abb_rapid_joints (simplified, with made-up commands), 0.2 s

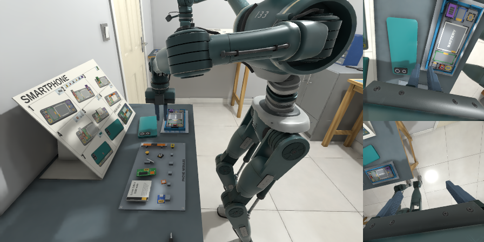R joints -22 124 30 121 119 -78 44, 359 -289 1131, 0 0 -100, 0 -100 0, 110. L joints 87 23 -106 94 -95 72 -16, 447 59 913, 1 -1 -100, -100 -2 -1, 19. Torso joints 457. Base. Camera 347 716 1280, 3 -86 -50, -100 -3 0
T_ROB_R: MoveAbsJ [-21.9,123.9,30.4,121.5,119.2,-77.7,43.6], v10, fine, tool0;
T_ROB_R: g_MoveTo 110.0;
T_ROB_L: MoveAbsJ [86.9,22.6,-106.0,94.4,-94.5,72.3,-16.2], v10, fine, tool0;
T_ROB_L: g_MoveTo 19.1;
Set_torso [456.8];
Set_base [0.0,0.0,0.0];

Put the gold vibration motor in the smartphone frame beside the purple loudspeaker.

T_ROB_L: MoveAbsJ [87.3,30.9,-106.6,96.4,-94.5,71.8,-22.7], v300, fine, tool0;
